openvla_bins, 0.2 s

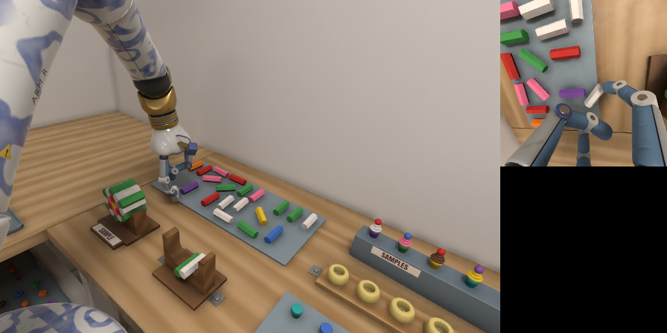R -170 35 710, 11 85 52, -96 23 -17, 58, tips 0 29 102, 36 20 147, -35 20 147. Base. Camera 1252, 7 -87 -48

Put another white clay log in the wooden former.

127 137 132 128 130 129 104 128 128 128 128 128 128 128 128 128 128 128 128
